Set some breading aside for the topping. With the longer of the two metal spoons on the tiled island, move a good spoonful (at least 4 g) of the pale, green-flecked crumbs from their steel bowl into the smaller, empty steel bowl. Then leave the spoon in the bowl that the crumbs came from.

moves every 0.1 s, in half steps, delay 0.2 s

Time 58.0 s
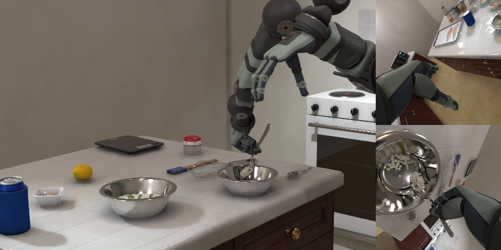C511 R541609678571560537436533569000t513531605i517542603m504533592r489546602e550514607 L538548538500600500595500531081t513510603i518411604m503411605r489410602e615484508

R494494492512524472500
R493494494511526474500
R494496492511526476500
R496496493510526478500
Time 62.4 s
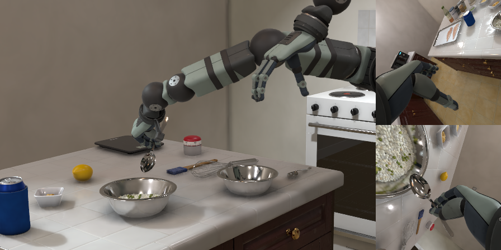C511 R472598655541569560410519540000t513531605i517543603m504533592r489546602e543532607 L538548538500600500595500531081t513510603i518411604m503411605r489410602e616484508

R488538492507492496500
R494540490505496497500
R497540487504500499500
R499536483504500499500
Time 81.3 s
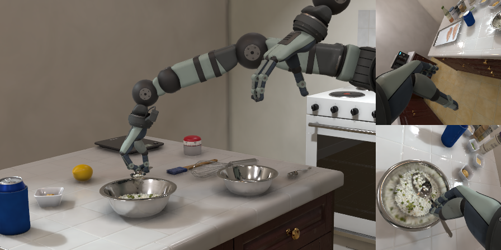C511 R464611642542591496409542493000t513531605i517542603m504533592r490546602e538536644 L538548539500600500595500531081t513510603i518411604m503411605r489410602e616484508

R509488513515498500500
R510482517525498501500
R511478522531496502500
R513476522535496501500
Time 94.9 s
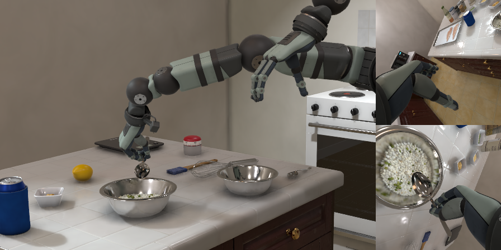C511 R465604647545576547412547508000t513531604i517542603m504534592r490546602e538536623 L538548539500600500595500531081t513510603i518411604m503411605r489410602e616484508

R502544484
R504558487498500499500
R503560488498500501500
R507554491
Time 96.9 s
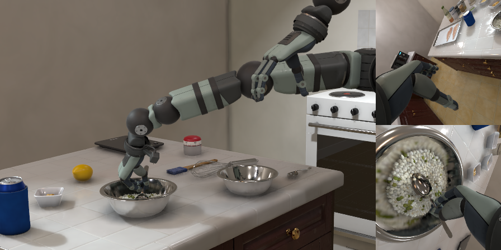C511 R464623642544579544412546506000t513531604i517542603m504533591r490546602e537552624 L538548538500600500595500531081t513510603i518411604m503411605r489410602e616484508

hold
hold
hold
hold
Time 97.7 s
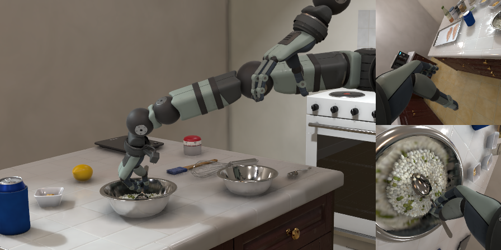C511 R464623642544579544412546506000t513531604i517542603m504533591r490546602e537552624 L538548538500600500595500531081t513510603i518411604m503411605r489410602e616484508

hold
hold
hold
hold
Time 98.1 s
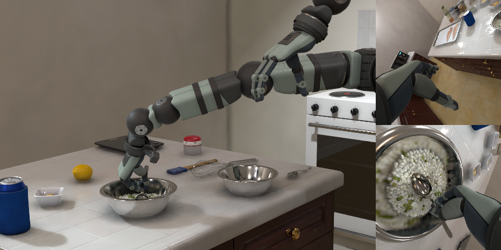C511 R464623642544579544412546506000t513531604i517542603m504533591r490546602e537552624 L538548538500600500595500531081t513510603i518411604m503411605r489410602e616484508

hold
hold
hold
hold
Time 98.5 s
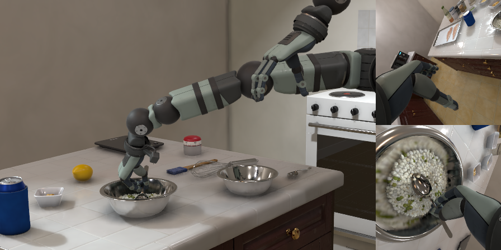C511 R464623642544579544412546506000t513531604i517542603m504533591r490546602e537552624 L538548538500600500595500531081t513510603i518411604m503411605r489410602e616484508

hold
hold
hold
hold
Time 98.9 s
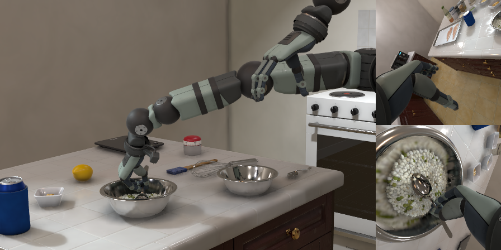C511 R464623642544579544412546506000t513531604i517542603m504533591r490546602e537552624 L538548538500600500595500531081t513510603i518411604m503411605r489410602e616484508

hold
hold
hold
hold
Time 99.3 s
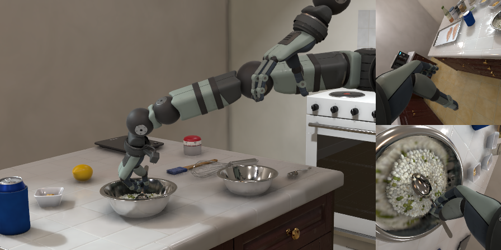C511 R464623642544579544412546506000t513531604i517542603m504533591r490546602e537552624 L538548538500600500595500531081t513510603i518411604m503411605r489410602e616484508

hold
hold
hold
hold
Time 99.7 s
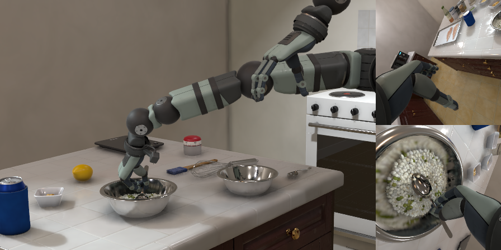C511 R464623642544579544412546506000t513531604i517542603m504533591r490546602e537552624 L538548538500600500595500531081t513510603i518411604m503411605r489410602e616484508

hold
hold
hold
hold
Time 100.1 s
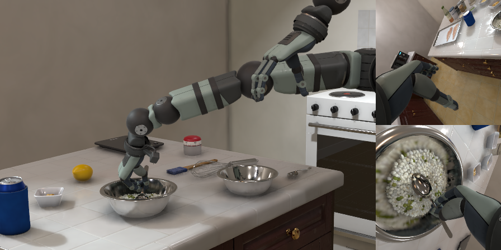C511 R464623642544579544412546506000t513531604i517542603m504533591r490546602e537552624 L538548538500600500595500531081t513510603i518411604m503411605r489410602e616484508

hold
hold
hold
Rt499497500i500502501r500501500
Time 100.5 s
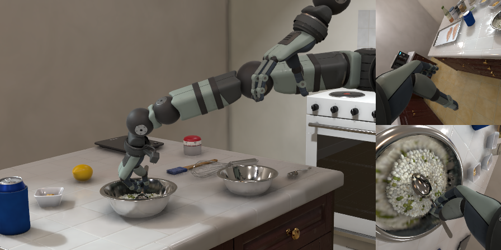C511 R464623642544579544412546506000t513531604i517542603m504533591r490546602e537552624 L538548538500600500595500531081t513510603i518411604m503411605r489410602e616484508

Rt499496500i500501500
Ri500501500
Rt499495501i500501500r500501500
Rt499495501r500501500
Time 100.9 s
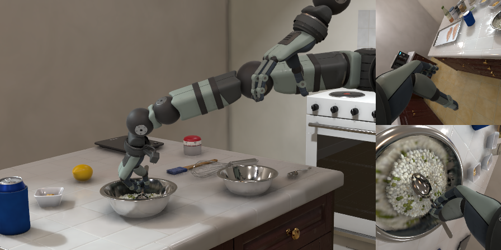C511 R464623642544579544412546506000t513530604i517543604m504533591r490547602e537552624 L538548538500600500595500531081t513510603i518411604m503411605r489410602e616484508

Rt499495501i500501500
Rt499496500i500501500r500501500
Rt499497500i500501500r500501500
Rt499497500i500501500
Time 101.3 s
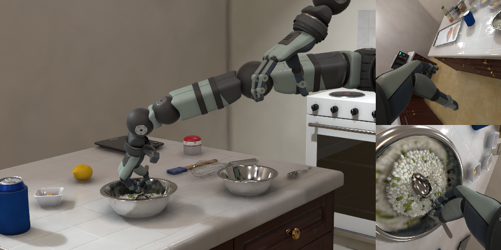C511 R464623642544579544412546506002t512524605i517544603m504534592r490548602e537552624 L538548538500600500595500531081t513510603i518411604m503411605r489410602e616484508

Rt499496500i500501500r500501500
Rt499496500i500501500r500501500
Rt499496500i500501500r500501500
Rt499496500i500501500r500501500
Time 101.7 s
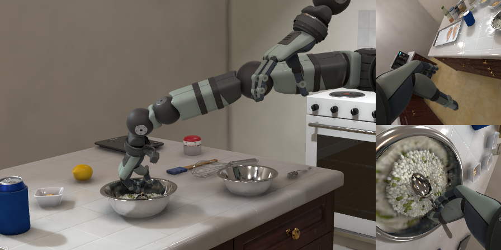C511 R464623642544579544412546506007t511520605i517545603m504534592r490549602e537552624 L538548538500600500595500531081t513510603i518411604m503411605r489410602e616484508

R507490498i500501500r500501500
R507476498i500501500r500501500
R507456498500500500500i500501500r500501500
R509440496i500501500r500501500
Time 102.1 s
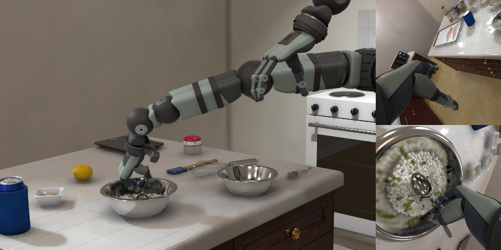C511 R464622642544579544412546506011t510516605i517546603m504534592r490550602e537551624 L538548538500600500595500531081t513510603i518411604m503411605r489410602e616484508

R518424497i500501500r500501500
R528414497i500501500r500501500
R536418498i500502500r500501500
R538428496r500501500
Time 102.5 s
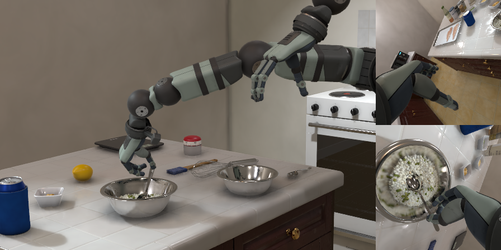C511 R466609641544579544412546506012t510515605i517547603m504534592r490551602e538539621 L538548538500600500595500531081t513510603i518411604m503411605r489410602e616484508

R536444498i500502501r500501500
R529462500i500503501r500501500
R521478500r500501500
Rr500501500
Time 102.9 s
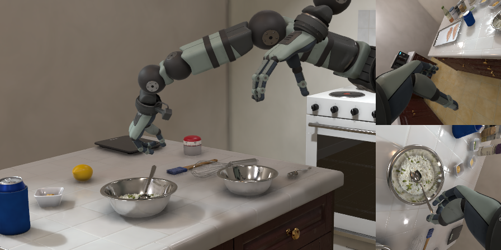C511 R473596641544579544411546506014t510515605i517549604m504534592r490553602e543522618 L538547538500600500595500531081t513510603i518411604m503411605r489410602e616484508

Ri500502500r500501500
Rr500501500
Ri500502500r500501500
Ri500502501r500501500
Ri500502501r500501500
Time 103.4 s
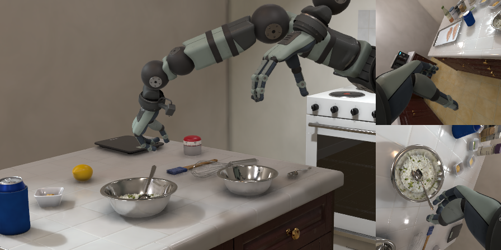C511 R475594641544578544412546506015t510515605i517552604m504534592r490554602e545518617 L538548538500600500595500531081t513510603i518411604m503411605r489410602e616484508

R502498501r500501500
R500498500i500501500r500501500
Ri500501500r500501500
Rr500501500
Ri500501500r500501500
Ri500501500r500501500
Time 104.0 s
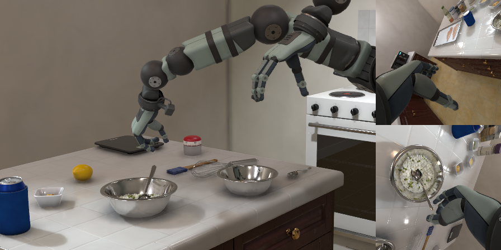C511 R474594641544578544412546506017t510515605i517555605m504534592r490556602e545519617 L538548538500600500595500531081t513510603i518411604m503411605r489410602e616484508

R504498499i500501500r500501500
Ri500501500r500501500
Ri500501500r500501500
Ri500501500r500501500
Ri500501500r500501500
Ri500501500r500501500
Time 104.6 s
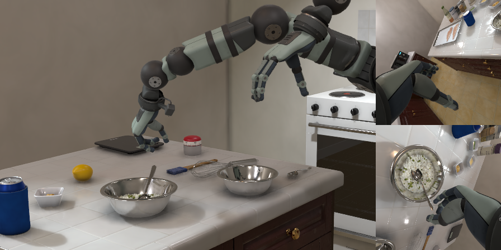C511 R474594641544578544412546506018t510515605i517557605m504534592r490558603e545519617 L538548538500600500595500531081t513510603i518411604m503411605r489410602e616484508

Ri500501500r500501500
Ri500501500r500501500
Ri500502500r500501500
Rt501501500r500501500
Rr500501500
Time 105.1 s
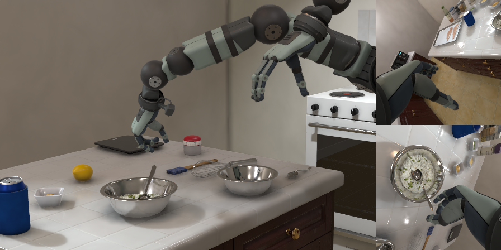C511 R474594641544578544412546506018t510515605i517558605m504534592r490559603e545519617 L538548538500600500595500531081t513510603i518411604m503411605r489410602e616484508

Ri500502500r500501500
Rr500501500
Ri500502500r500501500
Rr500501500
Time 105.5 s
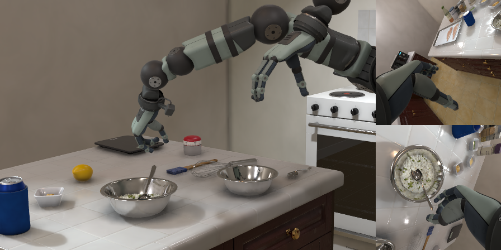C511 R474594641544578544412546506019t510516605i517560605m504534592r490560603e545519617 L538548538500600500595500531081t513510603i518411604m503411605r489410602e616484508

Rr500501500
Rr500501500
hold
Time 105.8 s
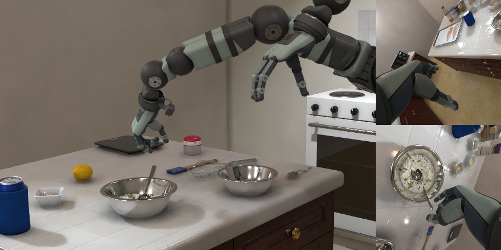C511 R474594641544578544412546506019t510516605i517562605m504534592r490561603e545519617 L538548538500600500595500531081t513510603i518411604m503411605r489410602e616484508

Rr500501500
done
